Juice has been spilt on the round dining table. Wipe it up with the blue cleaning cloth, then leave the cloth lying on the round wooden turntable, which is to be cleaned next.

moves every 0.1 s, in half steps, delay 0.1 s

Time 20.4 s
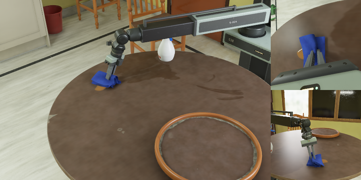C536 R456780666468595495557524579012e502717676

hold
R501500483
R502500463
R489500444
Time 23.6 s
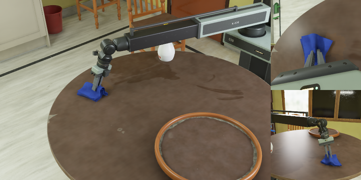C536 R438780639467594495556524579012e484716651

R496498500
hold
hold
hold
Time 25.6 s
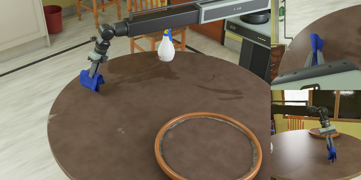C536 R437756639465593494555526579012e485693652

R500446500e502456501
R500454500e495456497
R500468500e492466498
R500486500
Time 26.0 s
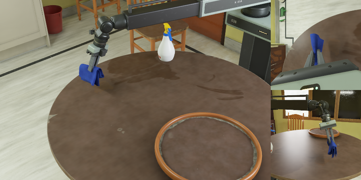C536 R437747639466594494556525579012e484684651

hold
hold
hold
hold
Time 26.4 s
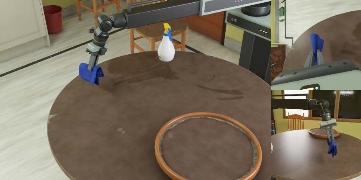C536 R437747639466594494556525579012e484684651

hold
hold
hold
hold
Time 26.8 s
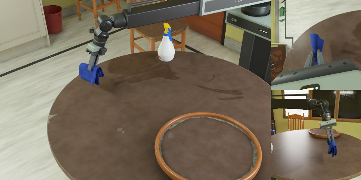C536 R437747639466594494556525579012e484684651

hold
hold
hold
hold
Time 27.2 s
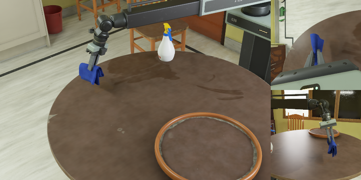C536 R437747639466594494556525579012e484684651

hold
hold
hold
hold
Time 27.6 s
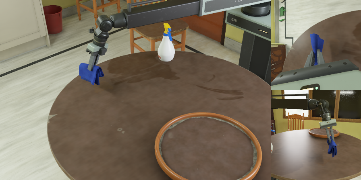C536 R437747639466594494556525579012e484684651

hold
R510498494500498500500
R521498484500496500500
R536498471502494501500
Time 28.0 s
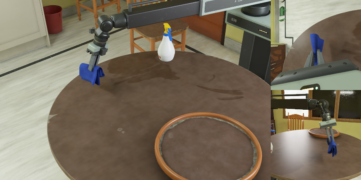C536 R439747637466594494555525580012e486684650

R549498459504490500500
R565500447504488500500
R576500439504488500500
R582500435504486500500
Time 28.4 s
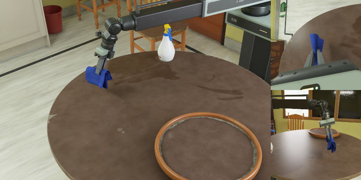C536 R455747624466594495548522585012e498684640

R582500435503486499500
R581500437503486499500
R579500436504486500500
R580500434504486500500
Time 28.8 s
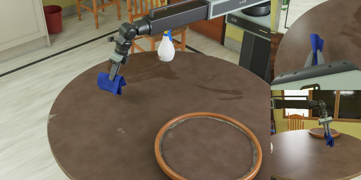C536 R472747610466594494539520590012e514684629

R579500436504486500500
R582500435504486500500
R582500435504486500500
R582500435505486498500
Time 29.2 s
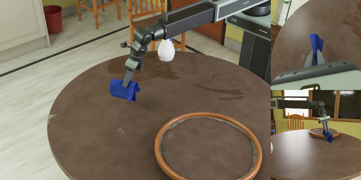C536 R487747597467594494531517593012e530684616

R579500436504486497500
R579500436503486499500
R582500435504486500500
R583500433504486500500
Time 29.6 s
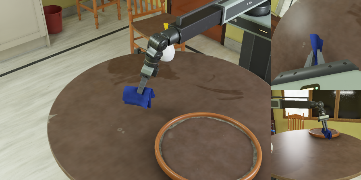C536 R505747583468594494522513597012e545684604

R579502436504486500500
R581502437504486500500
R582500435503486499500
R582500435503486499500
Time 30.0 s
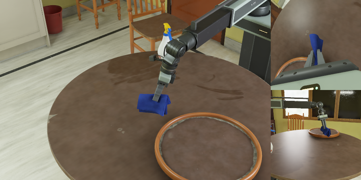C536 R525747567468594494511510599012e561684592

R579500436504486500500
R579500436504486500500
R582500435504486500500
R581500437504486500500
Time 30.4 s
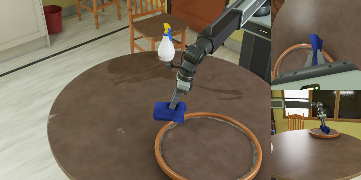C536 R542748553468595494502507600012e576684579

R582500435504486500500
R579500436503486499500
R582500435504486497500
R581500437505486498500
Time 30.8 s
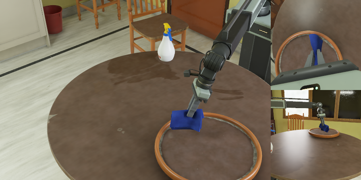C536 R557748540469595494493504600012e590684566

R579500438504486500500
R568500446504486502500
R557500456503490499500
R540502468501492498500
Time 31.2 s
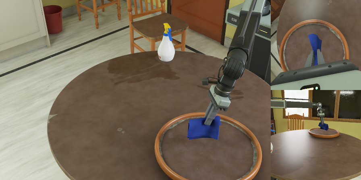C536 R572748528469595495485501599012e603684555

R525500481
R512500493
R504500497
R498500499502498501500
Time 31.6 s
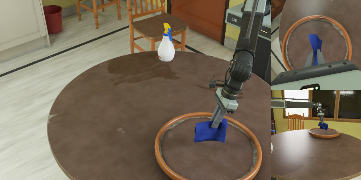C536 R576748525470595494483501599012e606684553

hold
hold
hold
hold
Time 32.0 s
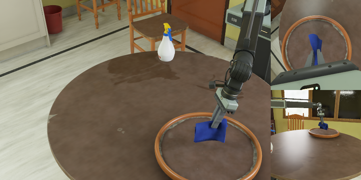C536 R576748525469595495483500598012e606684552

hold
hold
hold
hold
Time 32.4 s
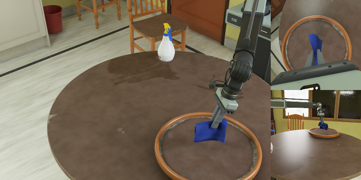C536 R576748525469595495483500598012e606684552

hold
hold
R500502500
R500510500e502512501
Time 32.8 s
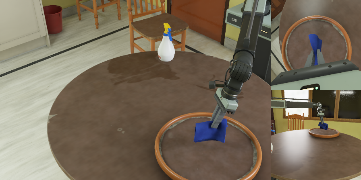C536 R575748525469595495483500598012e606684552

R502524501e502526501
R502540501e497536501
R500552500e494544499
R498558499e492546498
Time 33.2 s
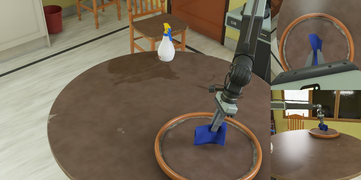C536 R576755525470595495483500598012e605691552

R500556500e494544499
R500554500e500544500
R500554500e500544500
R500550500e502544501
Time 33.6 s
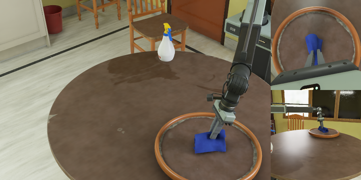C536 R575765525471596495483500598012e605701552

R500540500e507544503
R502522501e505524503
hold
hold
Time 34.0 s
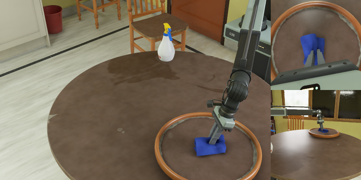C536 R576771526469595494483500598012e606707553

hold
hold
R500500500500500500540
R500500500500500500540
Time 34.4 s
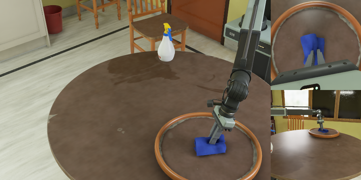C536 R576771525469595494483500599012e606707553

R500500500500500500540
R500500500500500500540
R500500500500500500540
R500500500500498500540
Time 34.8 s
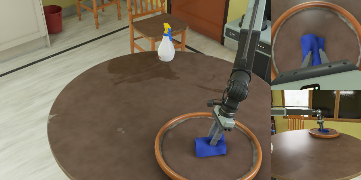C536 R576771525469595494483500599053e606707553

R500500500500498500540
R500500500500500500540
R500500500500500500540
R500500500500500500532
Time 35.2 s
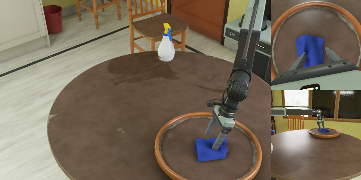C536 R576771525469595494482500598093e606707553

hold
hold
hold
hold
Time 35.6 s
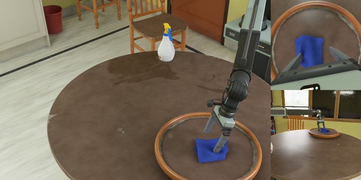C536 R576771525469595494483500598110e606707553

hold
hold
R500498500
R500488500e499488497
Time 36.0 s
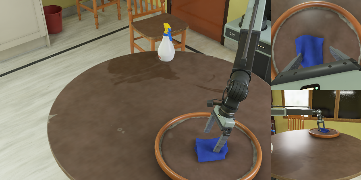C536 R576771525469595494483500598110e606707553

R500472500e499472497
R500456500e503460499
R500444500e506456501
R500444500e506456501
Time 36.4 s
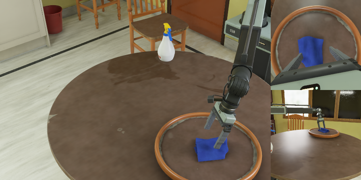C536 R576763525468595494483500598110e606699553

R500444500e504456500
R500446500e501456498
R500446500e501456498
R500454500e496456498
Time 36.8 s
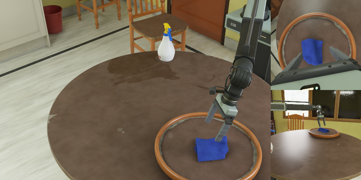C536 R576753525468594494483500598110e607689553

R500468500e493464497
Re495484497
R500498500
hold
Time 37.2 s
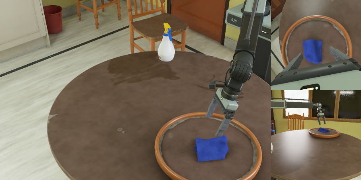C536 R576748525469595494483500598110e606685553

hold
hold
hold
hold
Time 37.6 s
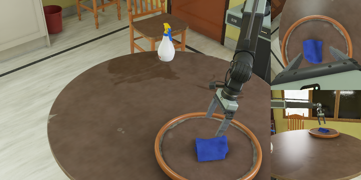C536 R576749525469595494483500598110e606685553

hold
hold
hold
hold
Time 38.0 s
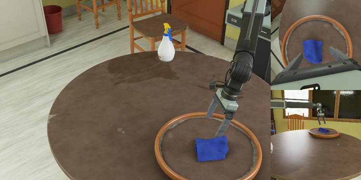C536 R576749525469595494483500598110e606685553

hold
hold
hold
hold
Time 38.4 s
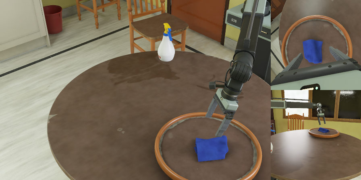C536 R576749525469595494483500598110e606685553

hold
hold
hold
hold
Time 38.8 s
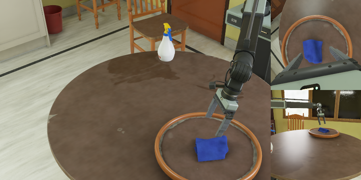C536 R576749525469595494483500598110e606685553

done
